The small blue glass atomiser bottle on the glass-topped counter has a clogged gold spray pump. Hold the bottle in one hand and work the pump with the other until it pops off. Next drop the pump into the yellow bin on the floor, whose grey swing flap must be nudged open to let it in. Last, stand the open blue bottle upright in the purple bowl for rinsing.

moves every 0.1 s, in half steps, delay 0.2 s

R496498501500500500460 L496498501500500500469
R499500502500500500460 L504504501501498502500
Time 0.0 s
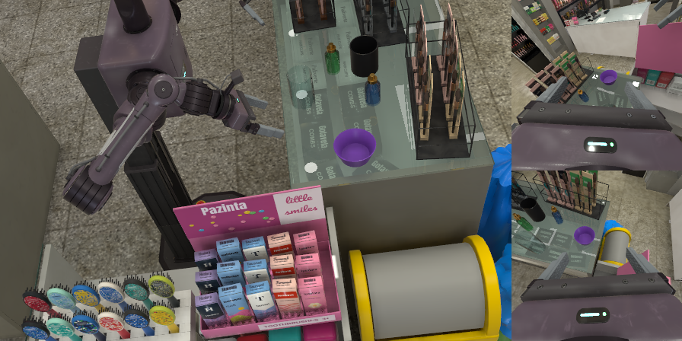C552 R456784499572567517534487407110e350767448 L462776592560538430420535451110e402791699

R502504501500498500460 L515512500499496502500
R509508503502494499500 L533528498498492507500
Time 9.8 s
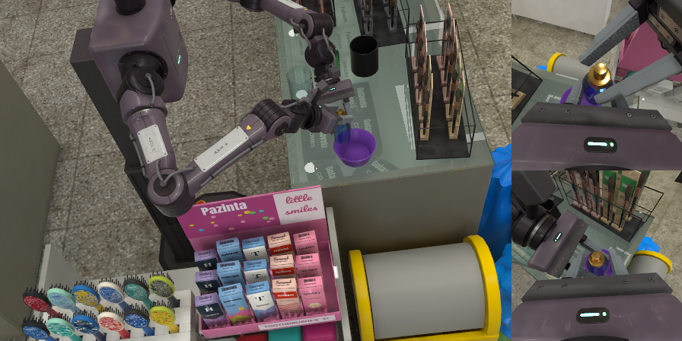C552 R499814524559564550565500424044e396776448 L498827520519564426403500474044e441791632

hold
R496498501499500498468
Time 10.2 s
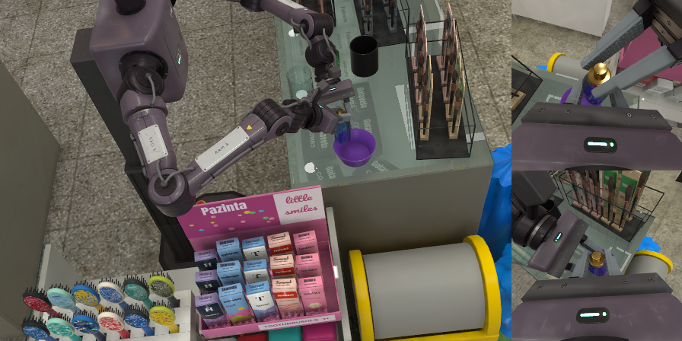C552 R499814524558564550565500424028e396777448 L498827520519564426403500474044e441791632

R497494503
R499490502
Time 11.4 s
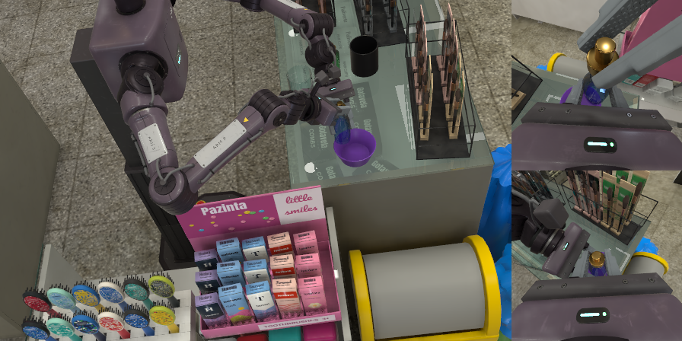C552 R499807524559564550565500424028e398775448 L498827520519564426403500474044e441791632

hold
hold
L495498504
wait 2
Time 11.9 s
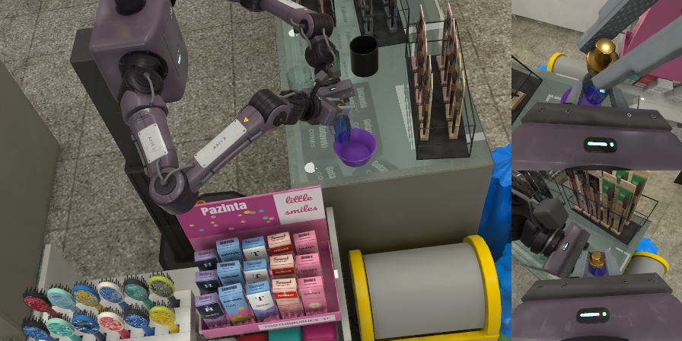C552 R499807524559564550565500424028e398775448 L498827520519564426403500474044e441791632

hold
R493494498500502500500
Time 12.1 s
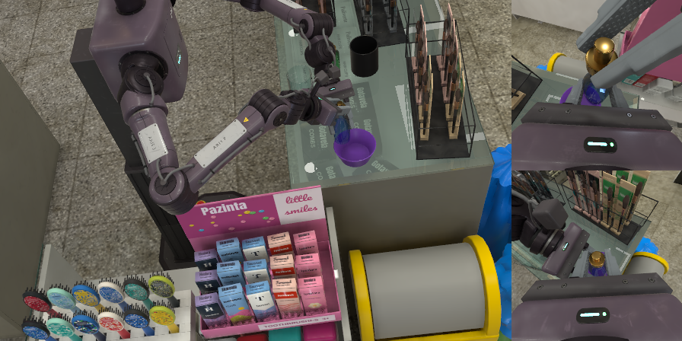C552 R499807524559564550565500424028e398775448 L498827520519564426403500474044e441791633

R492488494499504502500
R497490489496504507500 L497496503
R505496482495504512500
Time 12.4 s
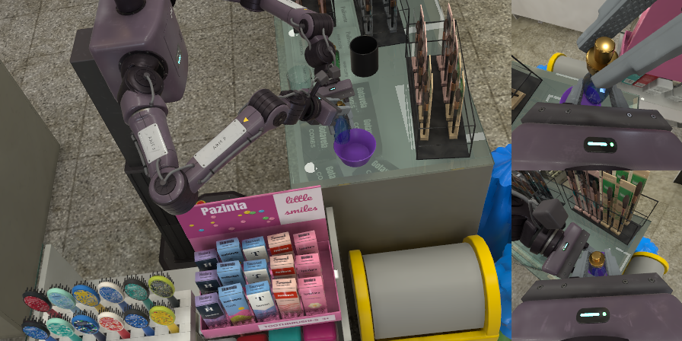C552 R499806524559564549564500423028e397775448 L498827520519564426403500474044e441791633

R517510472495506516500
R526524463494506521500
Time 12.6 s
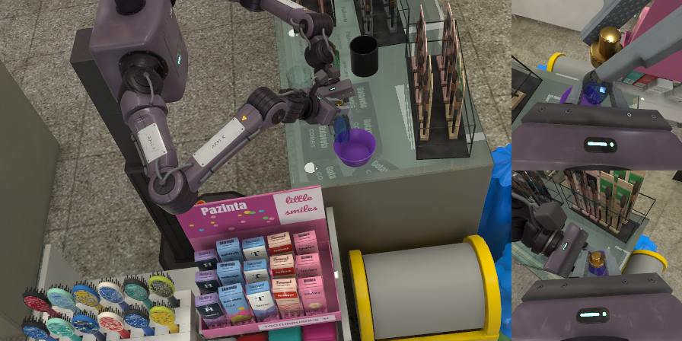C552 R499805522558566548563501422028e398775448 L498827520519564426403500474044e441791633

R539542455492510521500
R548554450487512519500
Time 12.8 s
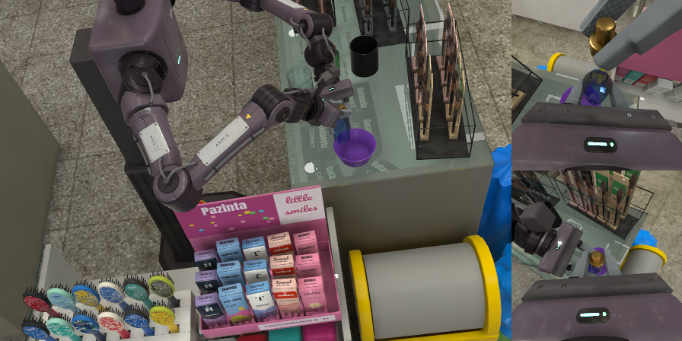C552 R501806519555570545561503421028e401775450 L498827520519564426403500474044e441791633

R551562447482516516500
R552562444479520513500
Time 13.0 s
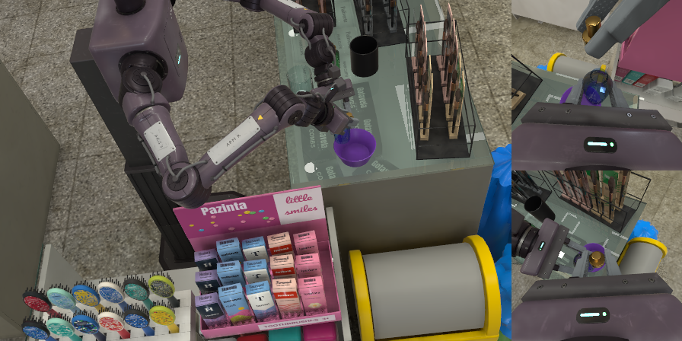C552 R505811514550576542558506419028e407776452 L498827520519564426403500474044e441791633

R552562443476522511500
R549562441476522509500
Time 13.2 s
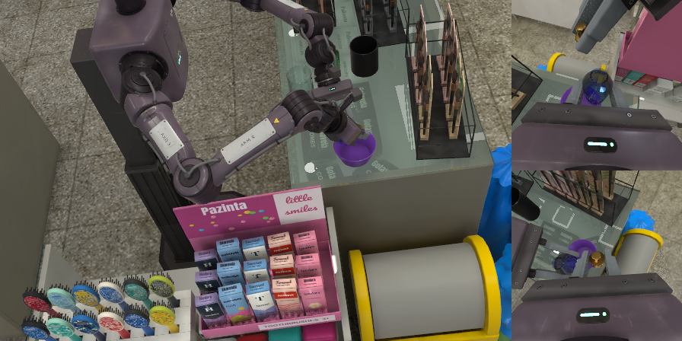C552 R511818508547582534553505416028e412777456 L498827520519564426403500474044e441791633

R545566440475522508500
R539570442475522508500
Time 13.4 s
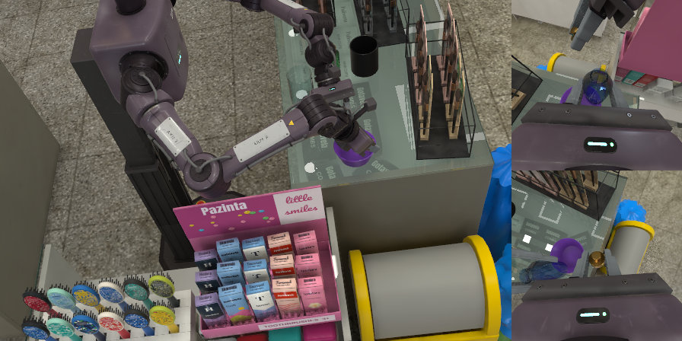C552 R517825501545586524546500411028e418778460 L498827520519564426403500474044e441791633

R531576445477520507500
R526580448479520506500
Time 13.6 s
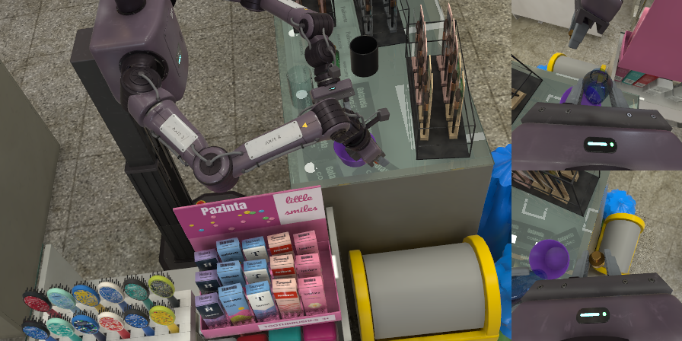C552 R522833494543590512539494408028e422778463 L498827520519564426403500474044e441791633

R518582451481520506500
R513580454483518505500
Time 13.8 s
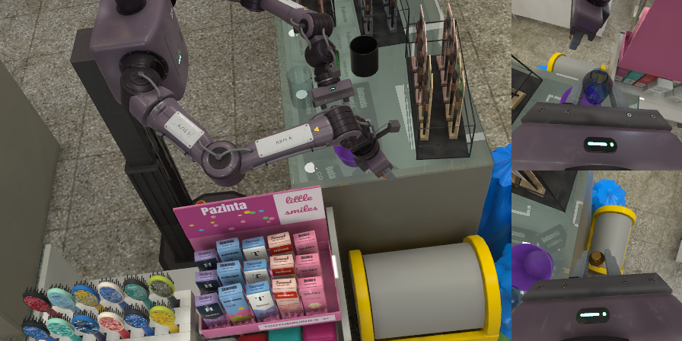C552 R526841488540592502533487406028e426779468 L498827520519564426403500474044e441791633

R509568462487514504500
R506554471489510503500
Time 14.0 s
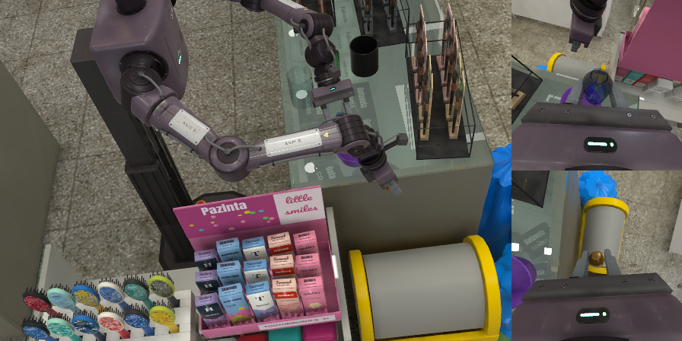C552 R529851482537593492526482405028e430781472 L498827520519564426403500474044e441791633

R502536480490508503500
R499520490
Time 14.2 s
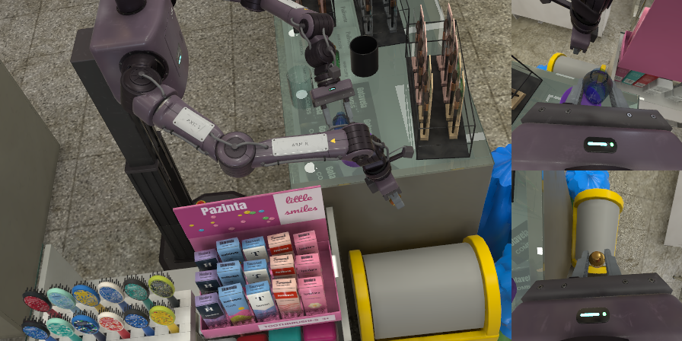C552 R530859478534593486522477405028e432783476 L498827520519564426403500474044e441791633

R497508497498502499500
hold
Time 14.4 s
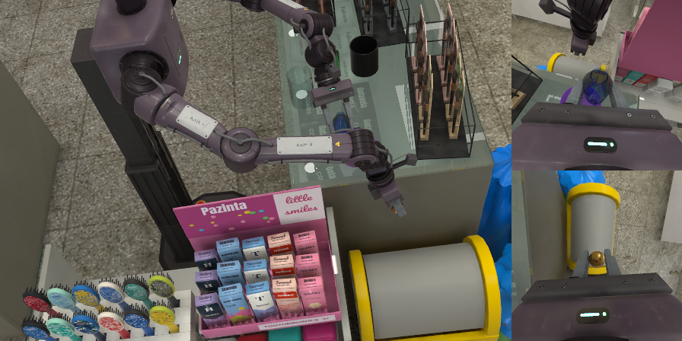C552 R531864475532593481519474405028e435784480 L498827520519564426403500474044e441791633

hold
hold
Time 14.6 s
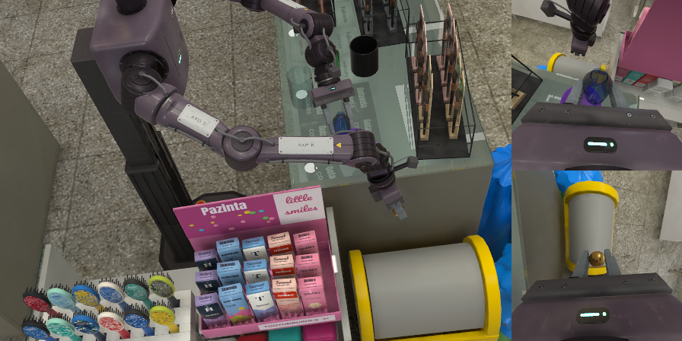C552 R531865474532593480518473405028e435784481 L498827520519564426403500474044e441791633

hold
hold
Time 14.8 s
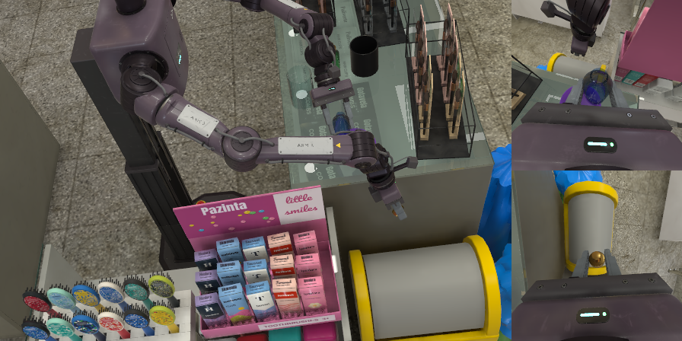C552 R531865474532593480518473405028e435785481 L498827520519564426403500474044e441791633

R495496504 L497498503
R493494504
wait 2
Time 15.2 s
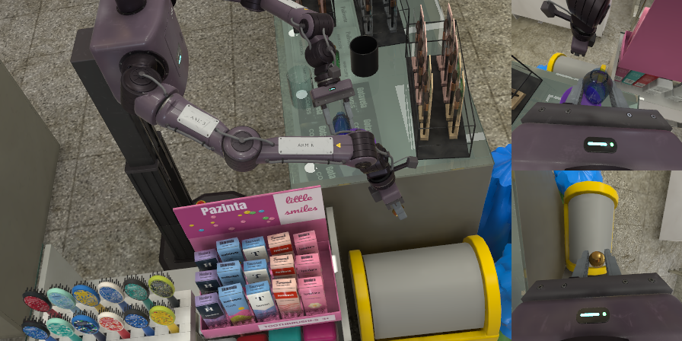C552 R531865474532593480518473405028e435785481 L498827520519564426403500474044e441791633

hold
hold
R497500503
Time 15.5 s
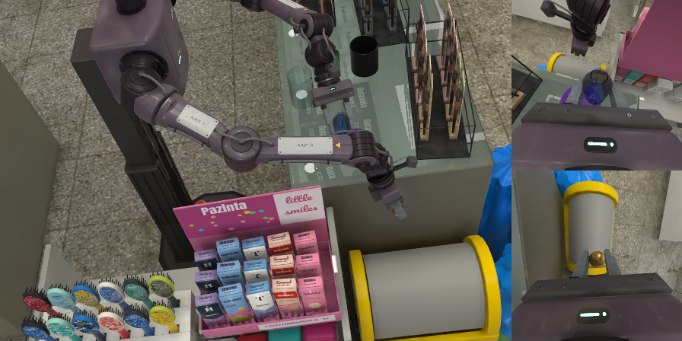C552 R531865474532593480518473405028e435785481 L498827520519564426403500474044e441791633

R495504504 L497496503
R495508504e508510514 Le502504493
R494512502e508516512 Le505508494
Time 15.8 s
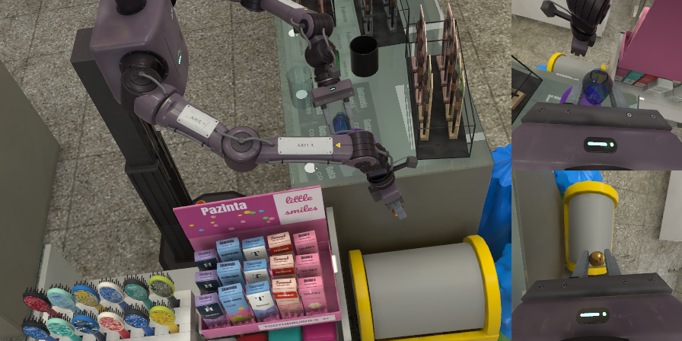C552 R531865474532593480518473405028e435785481 L498827520519564426403500474044e441791633

R494514502e508520512 Le505510494
R496518501e508522514 Le506510494
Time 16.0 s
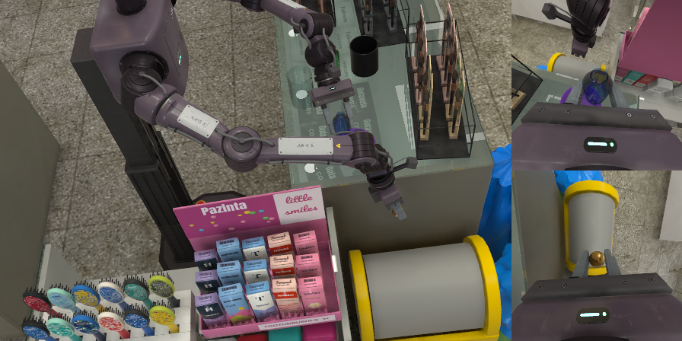C552 R531866475532593480518473405028e435785481 L498827520519564426403500474044e441792633

R495524504e508526514 Le506512492
R495526504e508532512 L497496503e506514492
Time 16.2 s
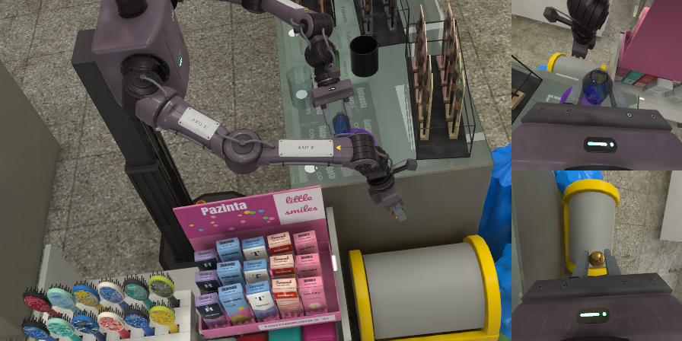C552 R531868474532593480518473405028e435788481 L498827520519564426403500474044e442793633

R495528504e508534512 Le506514492
R494534502e508536514 Le506514492
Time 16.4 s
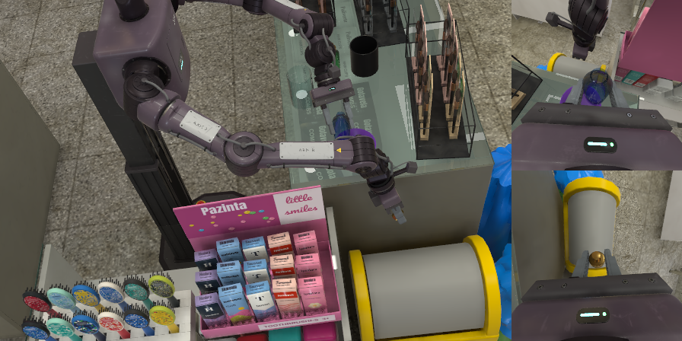C552 R531871474532593480518473405028e435791481 L498827520519564426403500474044e442795633

R494534502e508538514 Le506514492
R495536504e508540514 Le506516492
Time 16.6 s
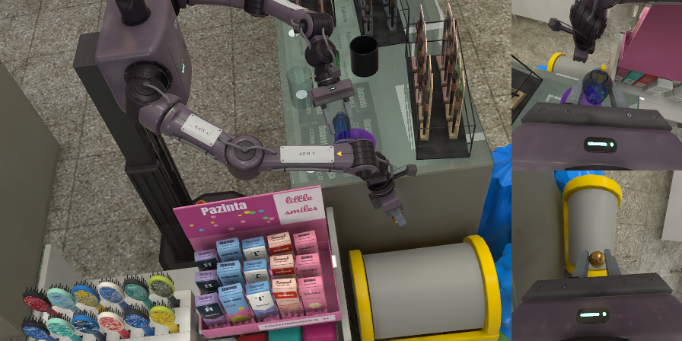C552 R531875475532593480518473405028e435794481 L498827520519564426403500474044e443797632

R495538504e508542514 Le508516491
R496540501e508542514 Le507516489
